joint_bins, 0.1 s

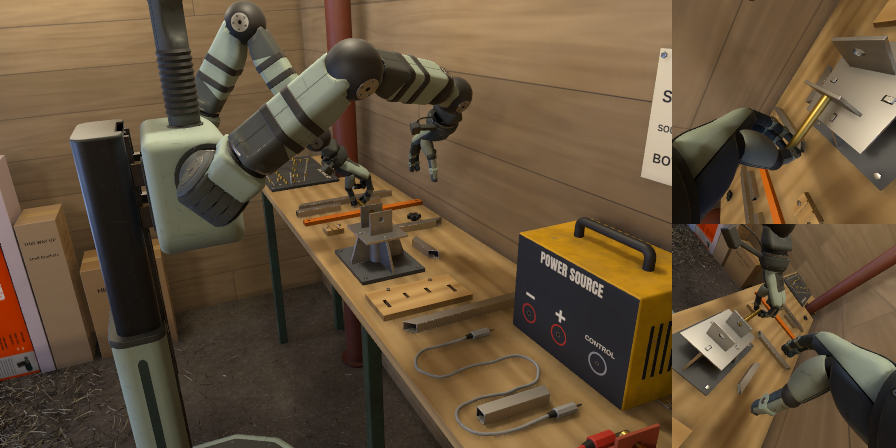R joints 133 20 36 80 4 -56 -81, 538 -71 231, 0 0 -100, 0 100 0, 77, tips 12 -5 104, 20 84 105, 5 84 105, -8 34 55. L joints 154 -8 25 131 21 11 17, 447 105 125, 0 10 -99, -100 7 0, 6, tips 14 -32 105, 19 -51 104, 3 -50 101, -8 -34 56. Torso joints 728. Base. Camera -7 -1084 572, 29 88 -37, 94 -33 -6

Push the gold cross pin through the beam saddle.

128 128 128 128 128 128 128 245 128 128 128 128 128 128 128 128 128 128 128 128 128 127 129 128 128 128 129 0 128 128 128 128 128 128 128 128 128 128 128 128 128 128 128 128
